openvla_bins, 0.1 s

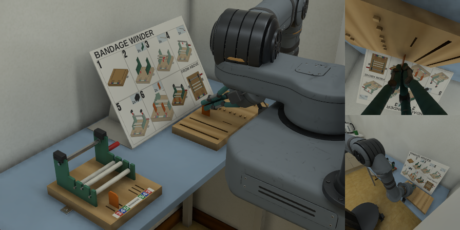R 108 -33 1479, -65 25 72, 8 96 -26, 6. Base. Camera 766, 0 -87 -49

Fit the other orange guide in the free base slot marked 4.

126 121 119 126 129 126 1 128 128 128
